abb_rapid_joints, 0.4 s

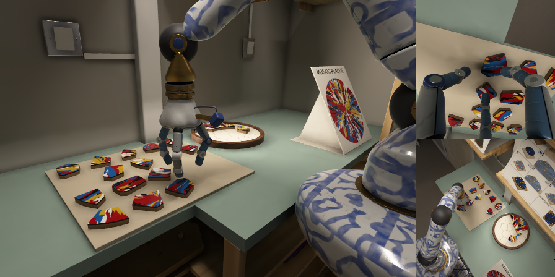R joints -5 30 35 108 -23 50 -21, 430 234 64, 0 -1 -100, 29 96 -1, 64, tips 0 -40 147, 34 20 147, -35 20 147. Torso joints 522. Base. Camera 28 541 294, 68 -66 -32, -69 -72 1
MoveAbsJ [-5.0,29.7,35.0,107.7,-22.8,49.7,-21.4], vmax, fine, tool0;
g_MoveTo 63.7;
Set_thumb [0.0,-39.7,146.9];
Set_index [34.3,20.1,146.7];
Set_middle [-34.7,20.2,146.7];
Set_torso [522.5];
Set_base [0.0,0.0,0.0];

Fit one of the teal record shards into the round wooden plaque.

MoveAbsJ [-9.1,31.1,33.9,109.7,-23.9,46.1,-15.4], vmax, fine, tool0;
g_MoveTo 64.0;
Set_thumb [0.0,-39.8,146.9];
Set_index [35.1,20.1,146.6];
Set_middle [-34.8,20.3,146.7];
